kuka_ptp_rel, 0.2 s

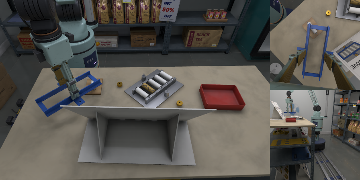R joints 45 22 118 2 40 -124, 470 -438 960, 1 2 -100, 98 -22 1, 83. Torso joints 18. Base. Camera 997 -743 1495, -38 59 -71, 84 55 1

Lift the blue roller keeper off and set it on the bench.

PTP_REL {A1 2.73, A2 2.38, A3 -4.15, A4 0.01, A5 1.75, A6 -2.75}
GRIP(75.7)
